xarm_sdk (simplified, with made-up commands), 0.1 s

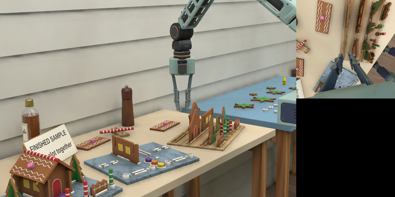R 565 -35 141, 0 0 -100, -81 -59 0, 22. Base. Camera -417 1389 549, 61 -76 -22, -78 -62 -3
arm.set_servo_cartesian([565.4, -35.4, 140.5, -180.0, 0.2, -53.9])
arm.set_gripper_position(134)
base.move(0.0, 0.0, 0.0)

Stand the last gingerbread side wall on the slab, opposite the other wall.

arm.set_servo_cartesian([562.3, -90.1, 143.5, -180.0, 0.2, -61.0])
base.move(0.2, 0.0, 0.0)
